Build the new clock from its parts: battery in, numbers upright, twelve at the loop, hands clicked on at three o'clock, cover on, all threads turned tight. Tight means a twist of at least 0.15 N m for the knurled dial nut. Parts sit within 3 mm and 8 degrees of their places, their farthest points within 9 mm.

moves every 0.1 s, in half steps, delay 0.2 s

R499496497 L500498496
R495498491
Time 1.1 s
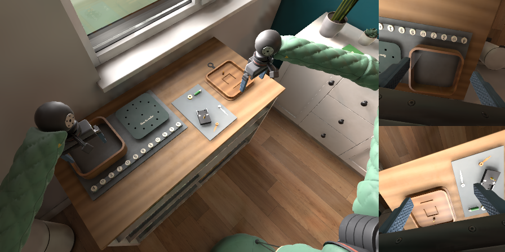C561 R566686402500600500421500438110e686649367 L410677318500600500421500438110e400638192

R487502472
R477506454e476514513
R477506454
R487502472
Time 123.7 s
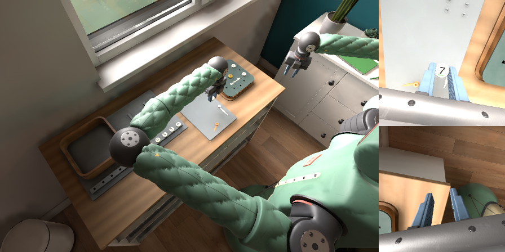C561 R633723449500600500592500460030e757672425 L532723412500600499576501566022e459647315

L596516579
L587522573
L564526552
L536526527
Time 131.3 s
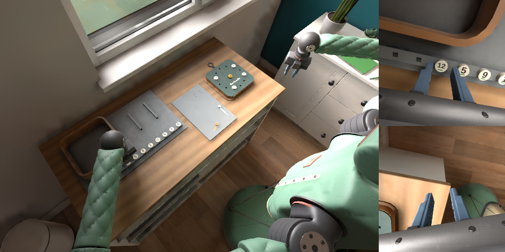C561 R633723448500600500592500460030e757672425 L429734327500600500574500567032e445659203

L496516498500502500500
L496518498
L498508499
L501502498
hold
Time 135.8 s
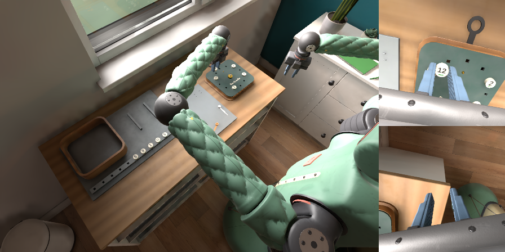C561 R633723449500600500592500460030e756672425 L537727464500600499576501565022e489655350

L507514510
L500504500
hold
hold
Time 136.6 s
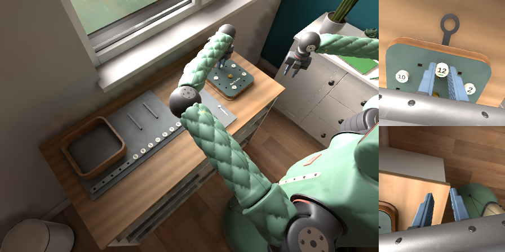C561 R633723449500600500592500460030e757672425 L542731471499600500576500565022e494658354

hold
hold
hold
L500500500
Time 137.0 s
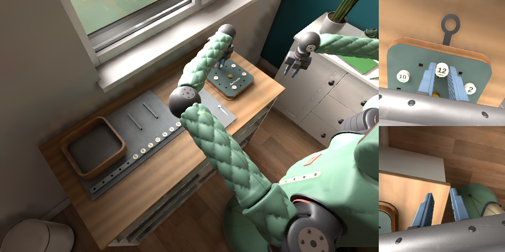C561 R633723449500600500592500460030e756672425 L542731470499600500576500565022e493658354

L500502500
L500510500
L499518497
L500524496
L499522497
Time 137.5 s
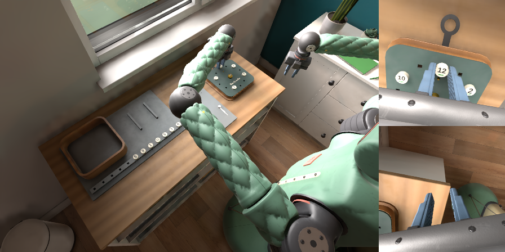C561 R633723449500600500592500460030e756672425 L542733471499600500576500565022e494659354

L499518497
L499510497
L499504497
L499498497
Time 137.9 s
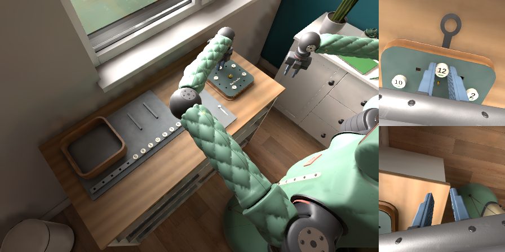C561 R633723448500600500592500460030e756671425 L542735471500600500576500565022e494661355

hold
L499496497
hold
hold
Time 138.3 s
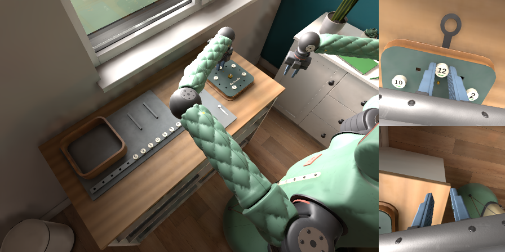C561 R633723449500600500592500460030e756672425 L542735471500600500576500565022e494660355

L499496497500500500510
hold
hold
hold
hold
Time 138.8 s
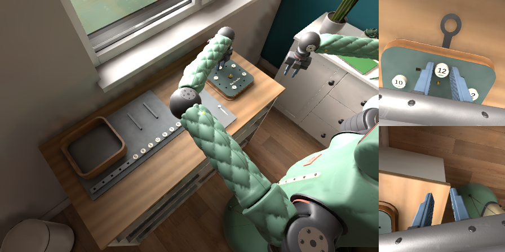C561 R633723449500600500592500460030e756672425 L541735471500600500576500565032e494660355

hold
L500478496
L495458487
L473448459
L448454427
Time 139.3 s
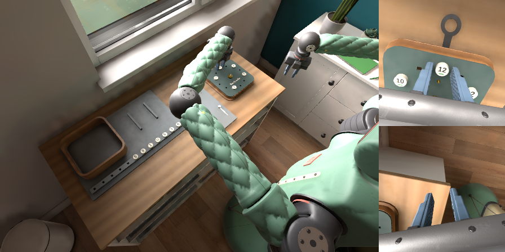C561 R633723449500600500592500460030e756672425 L541731470500600500576500565032e493658354

L429464406e423472427
L422474396
L423482394
L423490394
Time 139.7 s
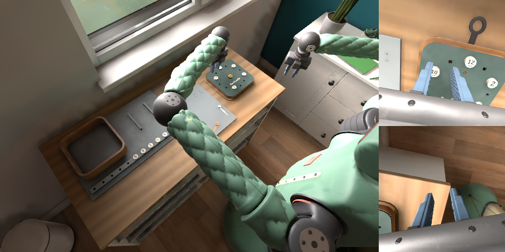C561 R632723448500600500592500460030e756671425 L528724453499600501576500565032e477651338

L423492394498498499500
L420492393
L421494393
L420496391
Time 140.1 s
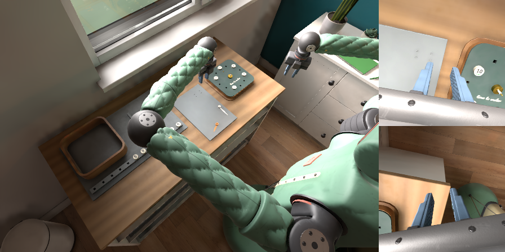C561 R633723449500600500592500460030e757671425 L513723433500600500575500566032e461649318

L425498395
L423498394e456498398
L425498395
L425498395
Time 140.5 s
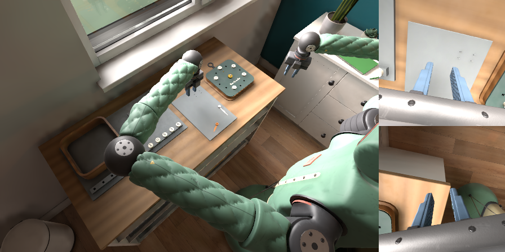C561 R633723448500600500592500460030e757672425 L496722411500600500575500566032e449648295

L421498393
L423500394
L424502397500498500500e480506394
L424502397e485506390
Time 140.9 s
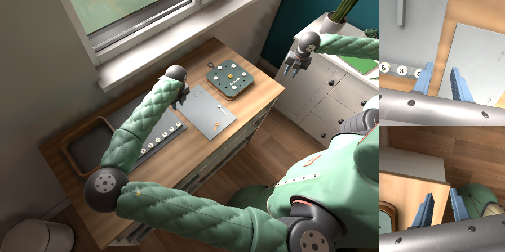C561 R633723448500600500592500460030e757672425 L480723390500600500575500566032e442649270

L421502393e490510392
L424504392e495514392
L423506394e499514392
L425508395e504516396
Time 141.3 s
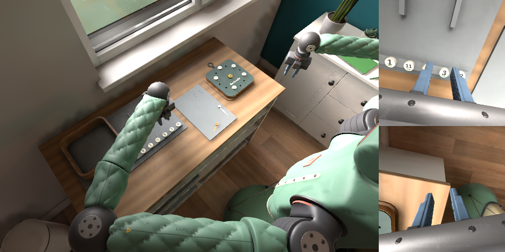C561 R633723448500600500592500460030e757672425 L463724369500600500574500567032e439650246

L421512393e508518396
L422514396e512520402
L427520400e514522412
L437526412e515520425
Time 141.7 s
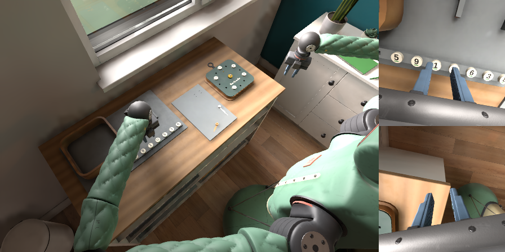C561 R633723448500600500592500460030e757672425 L447726348500600500574500567032e441654222

L453530434
L472530461
L488516483
L496506494
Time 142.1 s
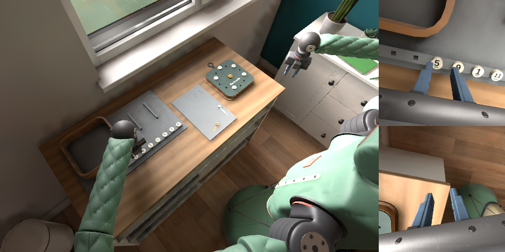C561 R633723448500600500592500460030e757672425 L437732334500600500575500567032e443657210

hold
L501498498500498500500
hold
hold
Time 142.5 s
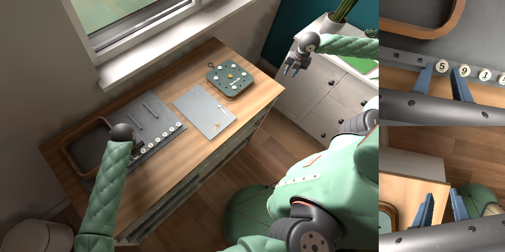C561 R633723449500600500592500460030e757672425 L437733334500600500574500567032e443658209

hold
hold
L503498499
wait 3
L498508499
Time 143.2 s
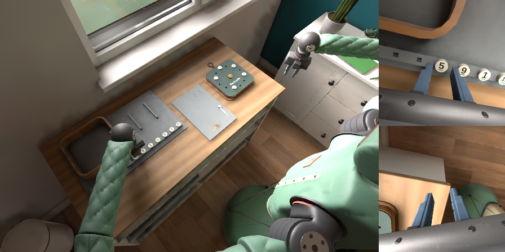C561 R633723449500600500592500460030e757672425 L437733334500600500574500567032e443658209

L496518498500502500500
L496518498
L499510497
hold
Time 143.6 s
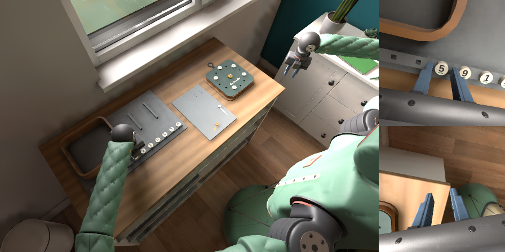C561 R633723449500600500592500460030e757672425 L436736334500600500575500567032e443659210

hold
L501498498502500501467
hold
L501498498500500500500
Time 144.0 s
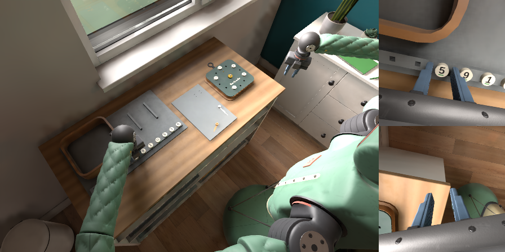C561 R633723449500600500592500460030e757672425 L436737334500600500575500567029e443659210

hold
hold
hold
L501478498
L509456504
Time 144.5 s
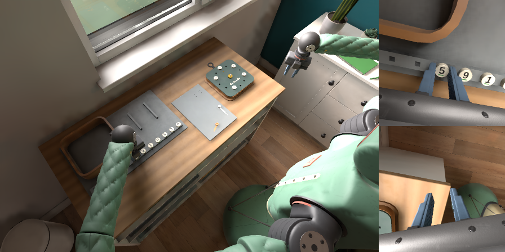C561 R633723449500600500592500460030e757672425 L437737334500600500575500567022e443659210

L537444530
L570450559e486472564
L592464578e482472586
L602472584e483478600
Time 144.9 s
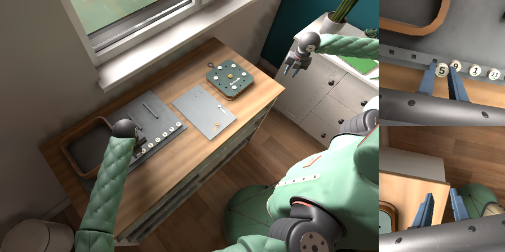C561 R633723448500600500592500460030e757672425 L443728340500600500575500567022e442656215

L603482583e486486608
L604486585e488484611
L602488584
L602490584
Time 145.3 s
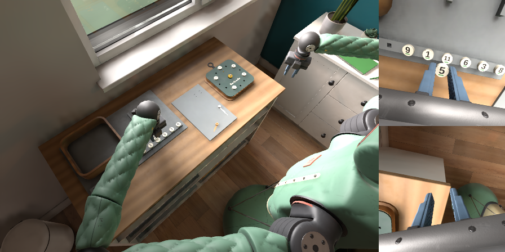C561 R633723449500600500592500460030e757671425 L464724357499600500574501567022e440651235

L602492584e502494624
L604492585e509492629
L604492585e515490630
L603494583e520496628
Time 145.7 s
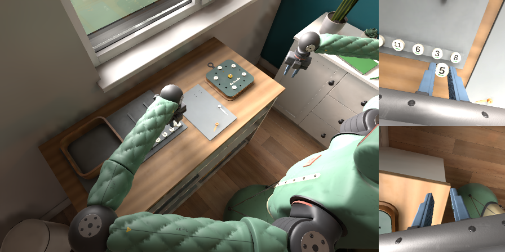C561 R633723449500600500592500460030e757671425 L486723375500600500575501567022e440648259

L601496582e528494630
L601496582501502498500
L602496584
L600498584
